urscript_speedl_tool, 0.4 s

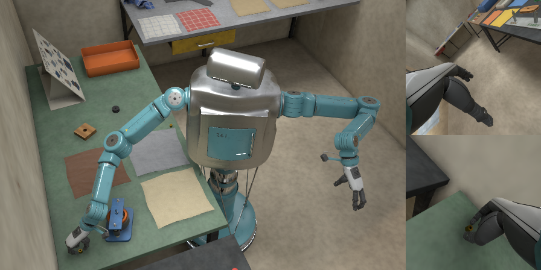R -445 1494 737, 0 100 0, -88 0 -47, 13, tips 15 27 124, 15 66 125, 6 44 74. L 585 1229 845, 0 100 0, -44 0 90, 96, tips 15 12 123, 21 -106 124, 4 -106 125. Base. Camera 1512, 2 73 68, 100 -3 0

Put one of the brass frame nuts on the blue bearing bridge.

speedl(in_tool([0.000, 0.000, 0.004, 0.00, 0.00, 0.00]), a=5) # right
rq_move(222) # right
set_thumb([0.002, 0.011, 0.000]) # right
set_index([0.001, -0.006, 0.000]) # right
set_middle([0.000, 0.000, 0.000]) # right
speedl(in_tool([0.000, 0.000, 0.000, 0.00, 0.00, 0.00]), a=5) # left
rq_move(0) # left
set_thumb([0.000, 0.000, 0.000]) # left
set_index([0.000, 0.000, 0.000]) # left
set_middle([0.000, 0.000, 0.000]) # left
set_base([0.000, 0.000, 0.000])
